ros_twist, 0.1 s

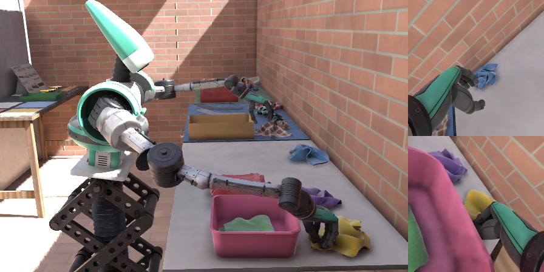R 651 -447 23, 11 8 -99, 81 56 14, 0, tips 14 51 120, 23 44 123, 2 49 125, -12 47 122, -27 49 109. L 612 345 179, 20 -4 -98, -96 18 -20, 45, tips 15 -17 124, 21 -77 125, 4 -77 125, -12 -77 121, -28 -79 110. Base. Camera 349 -1437 600, 0 96 -27, 100 0 -2

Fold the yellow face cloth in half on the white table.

right_twist: {linear: {x: 0.002, y: 0.000, z: -0.014}, angular: {x: 0.00, y: 0.00, z: 0.00}}
right_gripper: {position: 0.000}
right_thumb: {thumb_x: 0.000, thumb_y: 0.000, thumb_z: 0.000}
right_index: {index_x: -0.005, index_y: 0.015, index_z: 0.011}
right_middle: {middle_x: 0.000, middle_y: 0.000, middle_z: 0.000}
right_ring: {ring_x: 0.000, ring_y: 0.000, ring_z: 0.000}
right_little: {little_x: 0.000, little_y: 0.000, little_z: 0.000}
left_twist: {linear: {x: 0.000, y: 0.000, z: 0.000}, angular: {x: 0.00, y: 0.00, z: 0.00}}
left_gripper: {position: 0.044}
left_thumb: {thumb_x: 0.000, thumb_y: 0.000, thumb_z: 0.000}
left_index: {index_x: 0.000, index_y: 0.000, index_z: 0.000}
left_middle: {middle_x: 0.000, middle_y: 0.000, middle_z: 0.000}
left_ring: {ring_x: 0.000, ring_y: 0.000, ring_z: 0.000}
left_little: {little_x: 0.000, little_y: 0.000, little_z: 0.000}
cmd_vel: {linear: {x: 0.000, y: 0.000}, angular: {z: 0.00}}
